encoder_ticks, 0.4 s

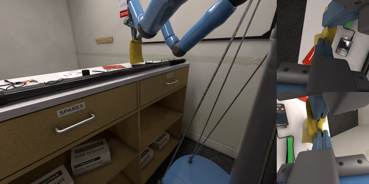R joints 11 43 107 26 -111 -89, 674 -236 1113, 61 30 -73, 77 0 64, 3. L joints -31 62 69 8 -101 -57, 676 -177 1115, 35 -37 -86, -93 -4 -36, 3. Torso joints 598. Camera -40 567 1041, 64 -69 -34, -74 -67 -2
2171,2535,3268,2343,784,1037,3,1696,2758,2828,2140,898,1399,3,598

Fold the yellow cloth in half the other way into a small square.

2165,2537,3213,2327,810,1016,0,1686,2714,2854,2087,971,1341,0,598
